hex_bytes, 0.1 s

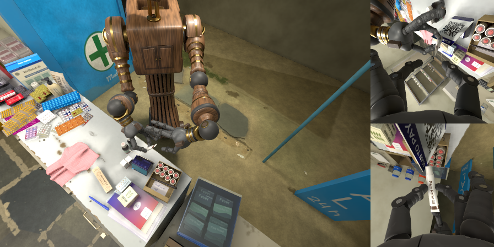R -150 764 329, 54 67 -51, 46 28 84, 13, tips 0 -18 145, 23 79 145, 0 13 147, -23 79 145. L -72 682 312, -82 58 1, 49 71 -51, 40, tips 0 29 145, 23 -102 129, 0 -28 146, -23 -102 129. Camera 978, 4 85 53, 100 -5 0

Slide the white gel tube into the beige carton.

8018007FF800800800FF480080080080080080080080080080080080080D8018298208057FBBCC8007E17FF80080080080081C800800800800
